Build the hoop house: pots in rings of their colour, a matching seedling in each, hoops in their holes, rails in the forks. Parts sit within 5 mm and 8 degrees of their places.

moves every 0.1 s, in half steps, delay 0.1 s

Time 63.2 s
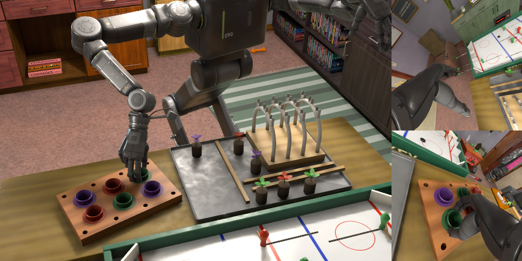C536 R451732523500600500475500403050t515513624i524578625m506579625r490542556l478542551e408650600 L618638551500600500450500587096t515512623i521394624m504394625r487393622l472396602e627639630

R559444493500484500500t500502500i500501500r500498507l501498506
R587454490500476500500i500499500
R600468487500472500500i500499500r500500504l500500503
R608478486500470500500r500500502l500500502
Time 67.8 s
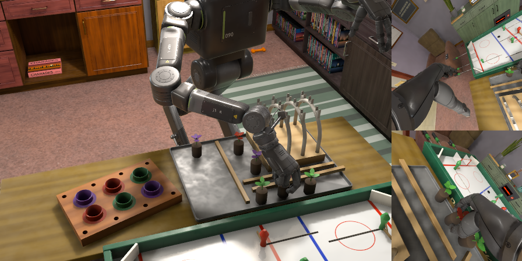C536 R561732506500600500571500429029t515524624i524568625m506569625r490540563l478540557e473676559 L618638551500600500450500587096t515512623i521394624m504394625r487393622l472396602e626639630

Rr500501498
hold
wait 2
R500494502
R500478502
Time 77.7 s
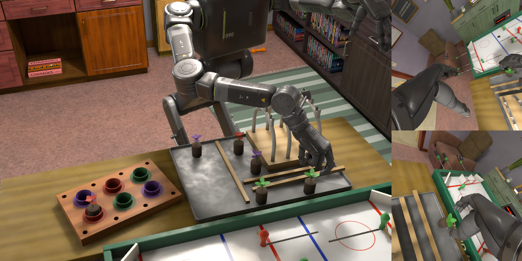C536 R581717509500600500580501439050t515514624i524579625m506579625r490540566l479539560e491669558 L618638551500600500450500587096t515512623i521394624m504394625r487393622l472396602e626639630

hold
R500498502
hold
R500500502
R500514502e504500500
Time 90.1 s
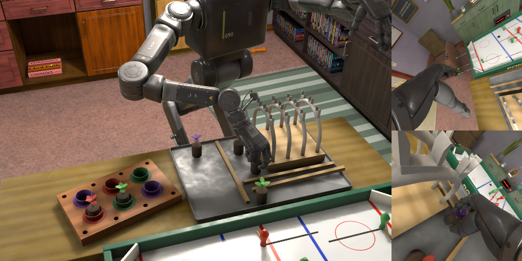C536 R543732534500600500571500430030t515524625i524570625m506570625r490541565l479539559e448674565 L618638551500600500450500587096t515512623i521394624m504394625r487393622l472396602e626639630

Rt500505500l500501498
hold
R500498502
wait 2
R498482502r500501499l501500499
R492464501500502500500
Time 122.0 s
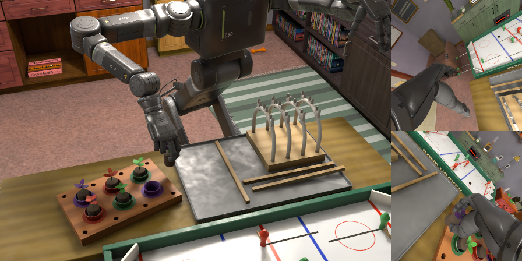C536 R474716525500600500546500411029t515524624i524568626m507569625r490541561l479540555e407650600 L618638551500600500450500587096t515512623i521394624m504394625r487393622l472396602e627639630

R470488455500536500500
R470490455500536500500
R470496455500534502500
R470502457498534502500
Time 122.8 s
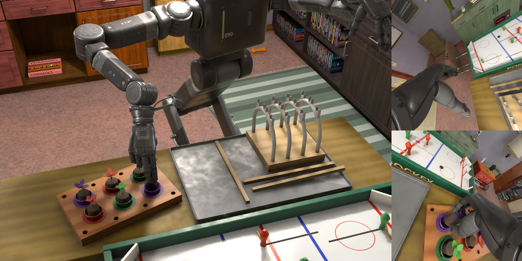C536 R462717508501600500502500400029t515524624i524568626m507569625r490541561l479540555e412654593 L618638551500600500450500587096t515512623i521394624m504394625r487393622l472396602e627639630

hold
hold
hold
R500506502
R500516502
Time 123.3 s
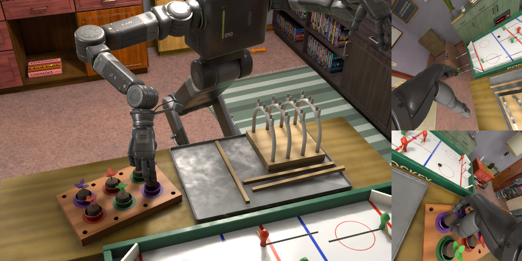C536 R462719507500600500501500400029t515524624i524568626m507569625r490541561l479540555e412654592 L618638551500600500450500587096t515512623i521394624m504394625r487393622l472396602e627639630

R500526504t502504499
R502532504
R502534504
R502530502
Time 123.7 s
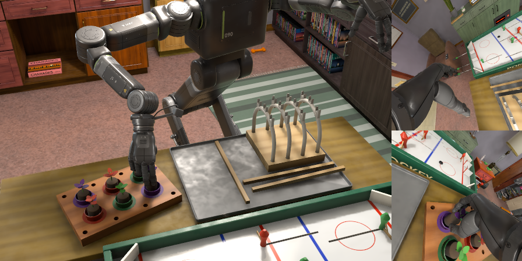C536 R461725507500600500501500400029t516524624i524568626m507569625r490541561l479540555e413655591 L618638551500600500450500587096t515512623i521394624m504394625r487393622l472396602e627639630

R500518502
Rt499504499
hold
hold
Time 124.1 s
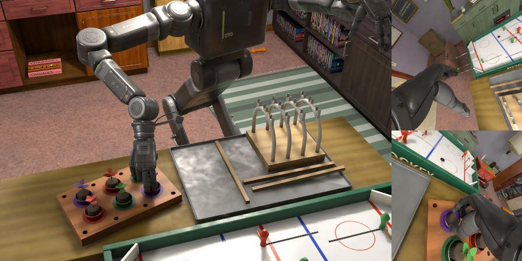C536 R461729507500600500501500400029t516524624i524568626m507569625r490541561l479540555e413656590 L618638551500600501450500587096t515512623i521394624m504394625r487393622l472396602e627639630

R502498504t500502500i500499500m500499500
Rt501500500i500501500m500499500
R500500502t501499500m500501500
Rt501498500i500502500m500502500
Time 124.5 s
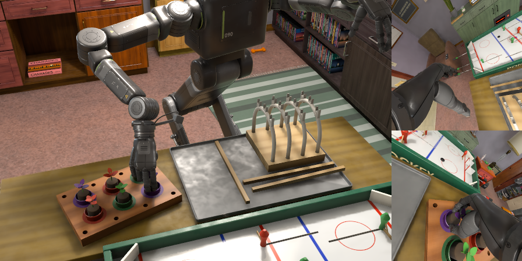C536 R462729507500600500501500400030t515524624i524568626m507569625r490541561l479540555e413656590 L618638551500600500450500587096t515512623i521394624m504394625r487393622l472396602e627639630

Rt500498500i500503500m500503500
Rt500497500i500504500m500503500
Rt500496500i500508500m500505500r500500502l500500502
R502494502i500508500m500505500r500499503
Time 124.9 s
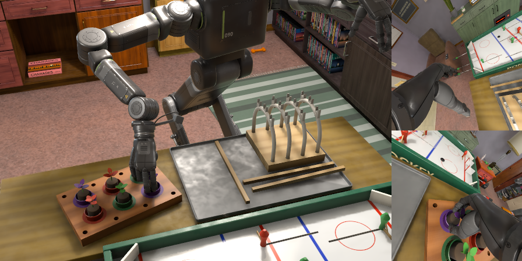C536 R461729507500600500501500400034t516521624i524571625m507571625r490541561l479540555e413656590 L618638551500600500450500587096t515512623i521394624m504394625r487393622l472396602e627639630

R502478502t499498500i499507500m500505500
R502456502i500501500r500499503l500500502
R502426504i500498500m499500500r500500502
R507402507500496500500r500500502
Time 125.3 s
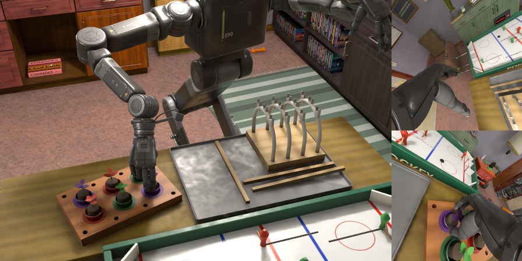C536 R461726507500600500501500400044t515518624i524578625m507577625r490540564l479540557e413655591 L618638551500600501450500587096t515512623i521394624m504394625r487393622l472396602e627639630

R524396518500486500500m500499500l500499501
R544406528500474500500t500502500i500497500m500498500
R559430535498466500500t500504500i500495500m500495500
R565452538498462500500t500504500i500495500
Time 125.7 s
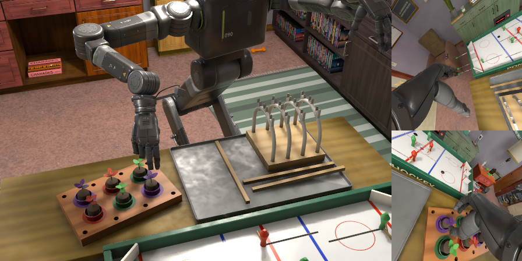C536 R466707510500600500510500401042t515518624i524576626m506576625r490540566l478539559e411653594 L618638551500600500450500587096t515512623i521394624m504394625r487393622l472396602e627639630

R569470540500460498500t500504500i500494500m500495500
R569478540500460498500t500503500i500494500m500495500
R566482542498460498500t500503500m500495500
R564484542498462500500t500503500
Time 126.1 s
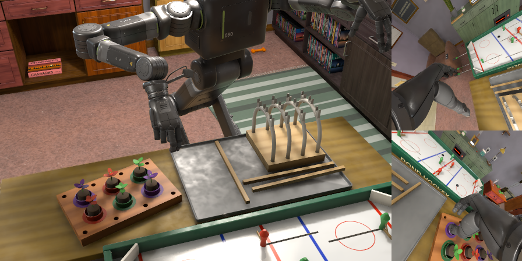C536 R478700517500600499534499406033t515522624i524570626m506571625r490540566l478539559e411652593 L618638551500600501450500587096t515512623i521394624m504394625r487393622l472396602e627639630

R566482542498462500500t500501500m501500500
R569482540500462500500t500503499i500498499m500498499r500500499
R567482540500460498500t500501500i500500499m500499500r500500501
R567484540500460498500t500502500i500499500r499500500
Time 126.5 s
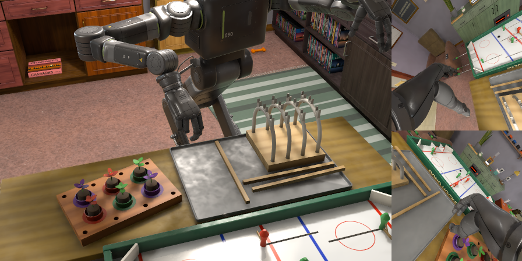C536 R493696526501600498561498421026t515525624i524566625m507567625r490540566l478539559e413654590 L618638551500600500450500587096t515512623i521394624m504394625r487393622l472396602e626639630

R566482542498460498500t500502500i500499500m500499500r500501498l501500498
R566482542498462500500r500500497
R566482542500462500500t499500500i500501500m500501500r500500501l500500501e525506468
R567482540500460498500r500500502l500500502
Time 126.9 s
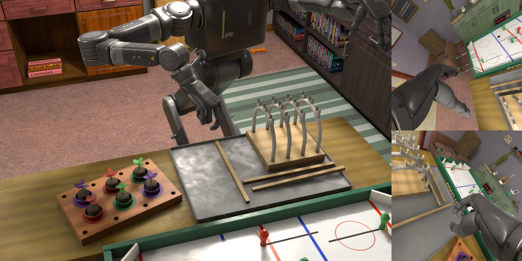C536 R507693534502600498581497441022t515528624i524564625m506565625r490540564l479539558e418656585 L618638551500600501450500587096t515512623i521394624m504394625r487393622l472396602e627639630

R567484540500460498500t500499501r500500502
R566484542500460498500
R567482540500462498500
R567482540500462498500
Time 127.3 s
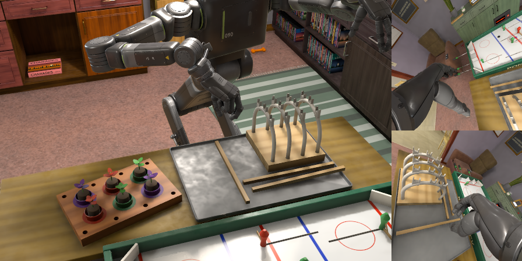C536 R521690542504600499594496466024t515527625i524566625m506566625r490540566l479539560e425657577 L618638551500600501450500587096t515512623i521394624m504394625r487393622l472396602e626639630

R567484540500462498500
R566484542500462498500e558502461
R567484540500462498500
R565486540498462498500
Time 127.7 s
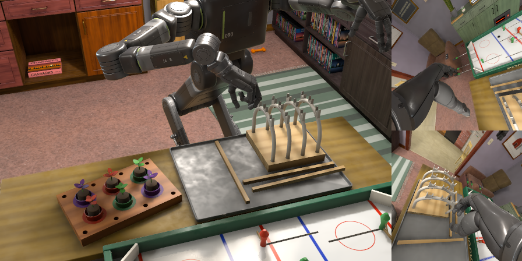C536 R534687549505600500600495493024t515527625i524566625m506566625r490540566l479539560e436659569 L618638551500600501450500587096t515512623i521394624m504394625r487393622l472396602e626639630

R565494540500462500500
R559502535500466500500
R544514528500474498500
R526522518500484498500
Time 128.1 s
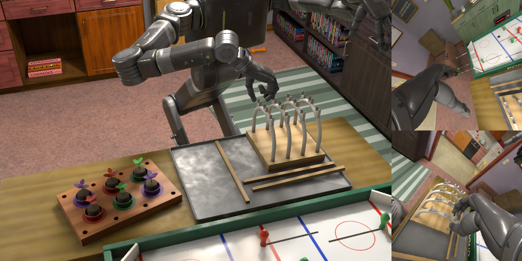C536 R548686557505600501598495519024t515527625i524566625m506566625r490540566l479539560e449660562 L618638551500600500450500587096t515512623i521394624m504394625r487393622l472396602e626639630

R513516511500492500500
hold
hold
R500498502
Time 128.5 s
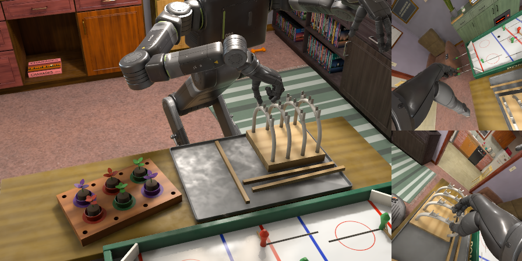C536 R551690559505600502596494527024t515527625i524566625m506566625r490540566l479539560e453663561 L618638551500600500450500587096t515512623i521394624m504394625r487393622l472396602e626639630

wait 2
R500510502
R500522500
R500534500
R500540502t500504499i500498500m500498500
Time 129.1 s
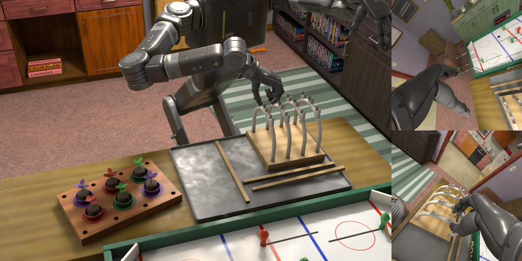C536 R551692559505600502596494527024t515527625i524566625m506566625r490540566l479539560e452664561 L618638551500600500450500587096t515512623i521394624m504394625r487393622l472396602e626639630

R502536504t500507499i500496500m500496500
R500528504m500496500
R502514502t500504500i500496500m500496500
Rt500502500i500496500m500496500
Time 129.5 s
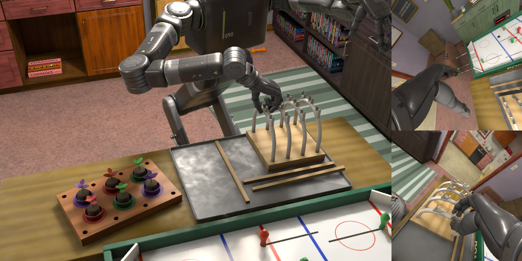C536 R551699559505600502596494527016t515532624i524563625m506563625r490540566l479539560e451667562 L618638551500600501450500587096t515512623i521394624m504394625r487393622l472396602e626639630

Rt500502500i500496500m500496500
Rt500503500i500496500m500495500
Rt500499500i500495500m500495500
Rt500502500i499499500m500499500
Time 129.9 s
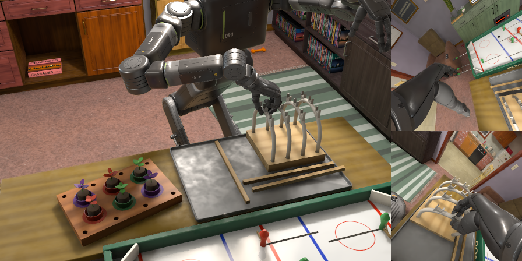C536 R551700559505600502596494527010t515534624i524559625m506559625r490540566l479539560e451667562 L618638551500600500450500587096t515512623i521394624m504394625r487393622l472396602e626639630

R500498502t500507498i499498499m500499499r500500498l500500499
Rt501513496i499498498m500498498r500500497l501500497
Ri499496498m500496497
Rt501511496i499494498m500494497r500500497
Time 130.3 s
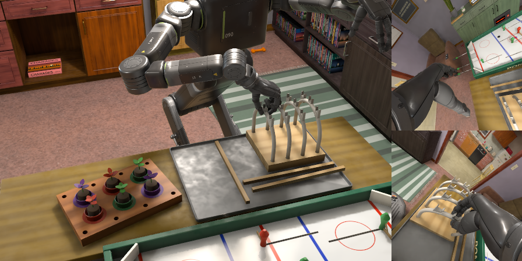C536 R551700559505600502596494527009t515535624i524559625m506559625r490540565l479539559e451667562 L618638551500600500450500587096t515512623i521394624m504394625r487393622l472396602e626639630

R500494504t501510497r500500497l501500497
R500480504m499494498e500486498
R500462502r500500497
R498446500r500500497l500500498
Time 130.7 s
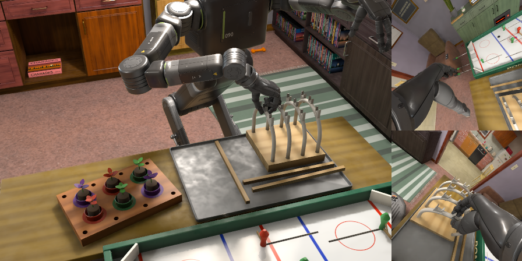C536 R551699559505600502596494527008t515535624i524558625m507558625r490540561l479539555e451666562 L618638551500600501450500587096t515512623i521394624m504394625r487393622l472396602e626639630

R492436497500506500500
R471428487500518500500
R450426477500530500500t501511497r500501498l500501498
R434432470500536500500
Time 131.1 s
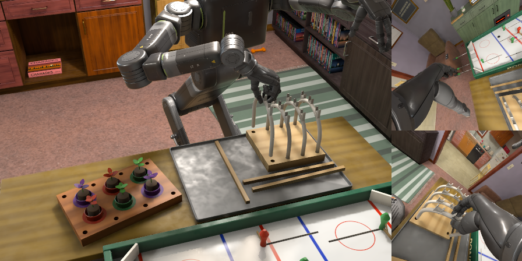C536 R549687557506600501597494522008t515535624i523558625m506558625r491540559l479539553e450661562 L618638551500600501450500587096t515512623i521394624m504394625r487393622l472396602e626639630

R430444470500538500500
R431452468500540500500r499501499l500501499
R433456468500540500500
R433460466500538500500
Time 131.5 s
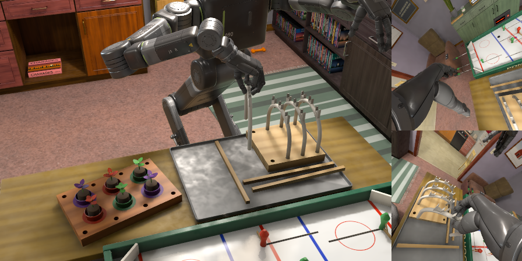C536 R534675550506600500600494495008t515535624i524558625m506558625r490541557l479541551e438656568 L618638551500600500450500587096t515512623i521394624m504394625r487393622l472396602e626639630

R433462466500538502500r500502499l500501500
R435466468500538502500
R433470468500540502500
R433470468498540500500
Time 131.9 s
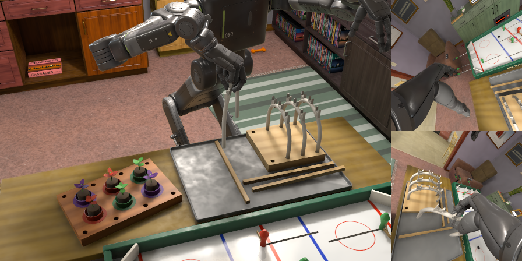C536 R520668543505600498595494468008t515535624i524558625m506558625r490542556l478542551e428653574 L618638551500600500450500587096t515512623i521394624m504394625r487393622l472396602e626639630

R433472468498538500500
R433476468500538500500
R433478468500540500500
R433482468500540502500
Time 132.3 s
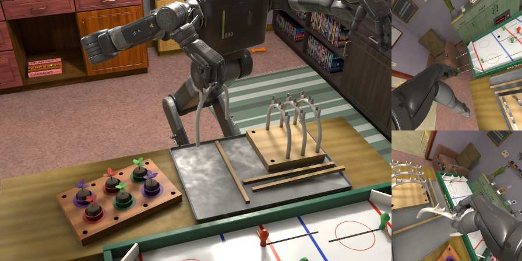C536 R506663535505600497582494443008t515535624i524558625m506558625r490543556l478542551e421651581 L618638551500600500450500587096t515512623i521394624m504394625r487393622l472396602e627639630

R433484468500540502500
R433486468500538500500
R433488468500538500500
R433492468500540502500
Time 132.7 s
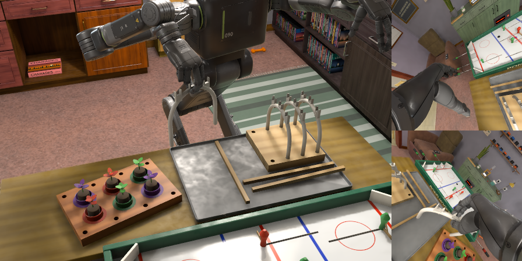C536 R492660528504600496562494422008t515535624i524558625m506558625r490543556l478542551e417651586 L618638551500600500450500587096t515512623i521394624m504394625r487393622l472396602e626639630

R433494468498540502500
R433498466498540502500
R433500468500538500500
R433502468500540500500
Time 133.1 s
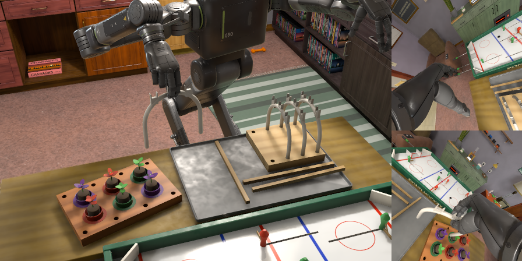C536 R478659521502600494538494408008t515535624i524558625m506558625r490543556l478542551e414651589 L618638551500600500450500587096t515512623i521394624m504394625r487393622l472396602e627639630

R433504468500540500500
R435508468500538502500
R435512468500538502500
R433514466498540500500
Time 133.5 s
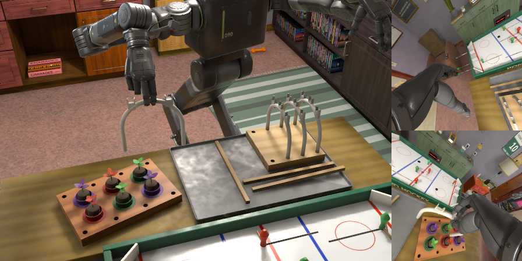C536 R463661513501600495511495401008t515535624i524558625m506558625r490543556l478542551e413651591 L618638551500600500450500587096t515512623i521394624m504394625r487393622l472396602e627639630

R431516466498540500500
R431518468500540502500
R433520468500540502500
R435524468500540500500
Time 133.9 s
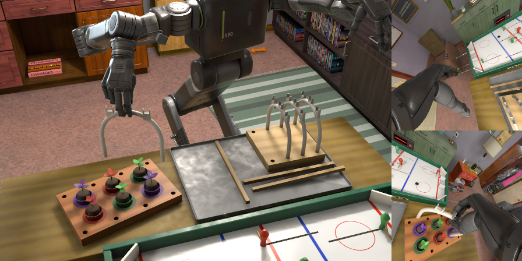C536 R449665506499600494483494402008t515535624i524558625m506558625r490543556l478542551e412651592 L618638551500600500450500587096t515512623i521394624m504394625r487393622l472396602e627639630

R435526468500538500500
R433528468500538502500
R433532466498540502500
R433534466498540502500
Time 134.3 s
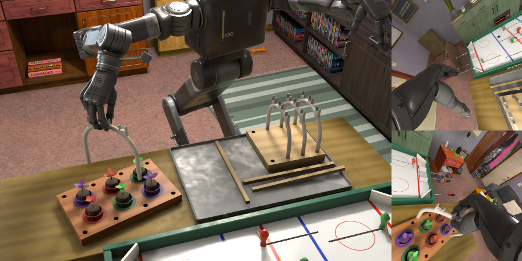C536 R435671499498600496456495410008t515535624i524558625m506558625r490543556l478542551e414652590 L618638551500600500450500587096t515512623i521394624m504394625r487393622l472396602e627639630

R433536468500540500500e516502479 Le500500498
R433538468500540500500e518502476
R433542466498538502500
R437550468498536502500
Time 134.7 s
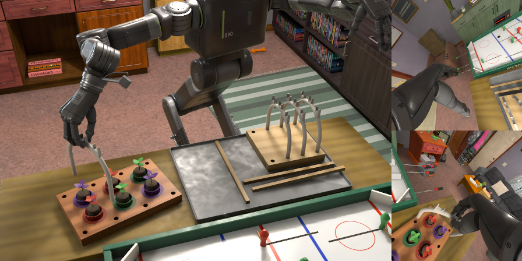C536 R420679491497600496432495426008t515535624i524558625m506558625r490543556l478542551e417653585 L618638551500600500450500587096t515512623i521394624m504394625r487393622l472396602e627639630

R440556470500536500500
R458552480500526500500
R475542490500514502500
R490522499498506502500
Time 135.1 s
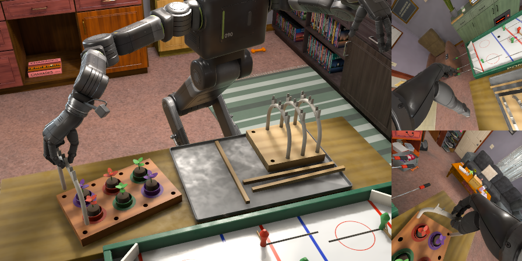C536 R408691485496600497417495444008t515535624i524558625m506558625r490543556l478542551e423655579 L618638551500600500450500587096t515512623i521394624m504394625r487393622l472396602e627639630

Rt500511497
hold
R502496502
hold
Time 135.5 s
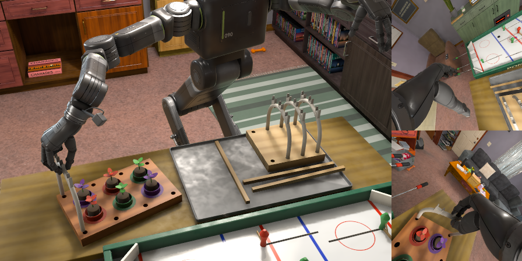C536 R407694484495600497416494447008t515535624i523558625m506558625r490543556l478542551e423656578 L618638551500600500450500587096t515512623i521394624m504394625r487393622l472396602e627639630

hold
R502500502500500498500
R502504502502502496500
R502508502502502496500
